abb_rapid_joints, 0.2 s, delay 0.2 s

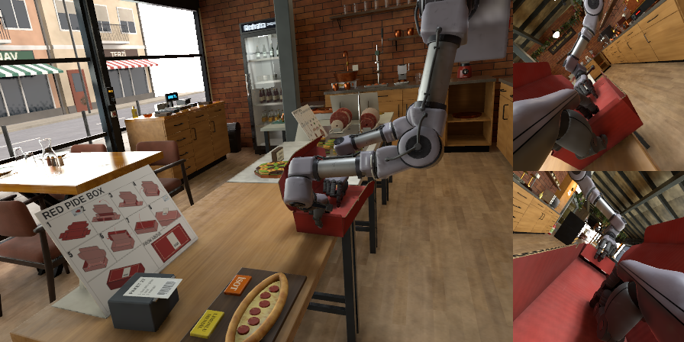R joints 12 -8 61 58 -78 -102, 407 1 813, 1 45 -89, 4 89 45, 0, tips 21 44 80, 20 48 125, 5 43 74, -11 40 66, -27 37 59. L joints 1 19 82 73 -83 -97, 380 236 844, 8 -29 -95, -4 96 -29, 32, tips 15 -38 123, 24 -85 125, 5 -85 125, -11 -41 63, -27 -38 57. Torso joints 616. Base. Camera -37 1245 1339, 51 -82 -27, -86 -50 -11
T_ROB_R: MoveAbsJ [12.3,-7.5,60.9,58.5,-77.5,-102.0], vmax, fine, tool0;
T_ROB_R: g_MoveTo 0.0;
T_ROB_R: Set_thumb [21.2,44.3,80.4];
T_ROB_R: Set_index [20.5,48.2,124.9];
T_ROB_R: Set_middle [5.0,43.4,74.2];
T_ROB_R: Set_ring [-11.3,39.8,66.3];
T_ROB_R: Set_little [-27.0,37.3,59.5];
T_ROB_L: MoveAbsJ [1.5,18.7,82.0,73.1,-83.5,-97.4], vmax, fine, tool0;
T_ROB_L: g_MoveTo 32.1;
T_ROB_L: Set_thumb [15.5,-37.9,123.0];
T_ROB_L: Set_index [24.0,-85.1,125.0];
T_ROB_L: Set_middle [5.0,-85.0,125.0];
T_ROB_L: Set_ring [-11.4,-40.7,62.8];
T_ROB_L: Set_little [-27.1,-37.9,56.9];
Set_torso [615.7];
Set_base [0.0,0.0,0.0];

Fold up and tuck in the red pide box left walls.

T_ROB_R: MoveAbsJ [12.5,-7.5,58.9,57.7,-76.0,-103.6], vmax, fine, tool0;
T_ROB_R: Set_thumb [21.2,43.8,80.2];
T_ROB_R: Set_index [19.4,33.4,117.6];
T_ROB_R: Set_middle [5.0,43.8,74.3];
T_ROB_R: Set_ring [-11.1,39.9,66.5];
T_ROB_R: Set_little [-26.9,37.3,59.4];
T_ROB_L: MoveAbsJ [3.4,21.0,74.8,83.9,-84.7,-103.1], vmax, fine, tool0;
T_ROB_L: g_MoveTo 17.0;
T_ROB_L: Set_thumb [15.6,-40.6,122.1];
T_ROB_L: Set_index [23.9,-80.8,125.0];
T_ROB_L: Set_middle [5.0,-83.3,124.8];
T_ROB_L: Set_ring [-11.4,-40.8,62.3];
Set_torso [614.7];
Set_base [-0.1,0.0,0.0];
